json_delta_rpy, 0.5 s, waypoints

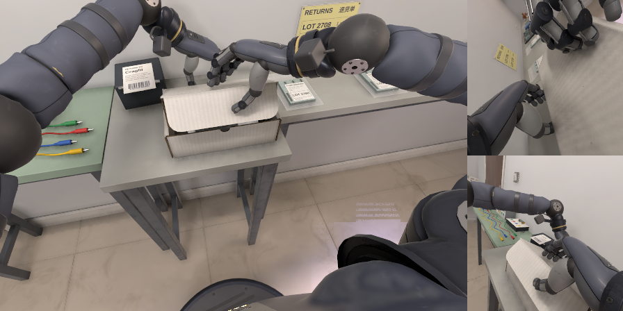R 447 -157 151, 19 50 -84, 86 32 39, 52, tips 16 12 124, 21 79 126, 4 79 125, -12 80 122, -28 82 109. L 599 -167 67, 9 -1 -100, 11 99 0, 50, tips 15 -14 125, 21 -79 125, 4 -79 125, -13 -80 122, -28 -81 109. Base. Head -24 53. Camera 117 -29 426, 55 -24 -80, -40 -92 0

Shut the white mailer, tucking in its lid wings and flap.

{"right": {"position": {"x": 23.2, "y": -5.8, "z": -17.4}, "rotation": {"roll": 0.0, "pitch": -0.2, "yaw": 0.1}, "grip": 0.39, "thumb": {"thumb_x": -3.8, "thumb_y": 4.5, "thumb_z": -0.6}, "index": {"index_x": 0.0, "index_y": 0.3, "index_z": -0.5}, "middle": {"middle_x": 0.0, "middle_y": 0.6, "middle_z": -0.2}, "ring": {"ring_x": 0.0, "ring_y": 0.2, "ring_z": 0.0}, "little": {"little_x": 0.0, "little_y": 0.2, "little_z": 0.0}}, "left": {"position": {"x": -0.3, "y": -1.1, "z": -1.2}, "rotation": {"roll": 0.1, "pitch": 0.2, "yaw": 0.0}, "thumb": {"thumb_x": 0.2, "thumb_y": 0.3, "thumb_z": 0.0}, "index": {"index_x": -0.1, "index_y": -0.9, "index_z": 1.0}, "middle": {"middle_x": 0.0, "middle_y": -0.1, "middle_z": 0.0}, "ring": {"ring_x": 0.0, "ring_y": -0.2, "ring_z": 0.0}, "little": {"little_x": 0.0, "little_y": -0.2, "little_z": 0.0}}}
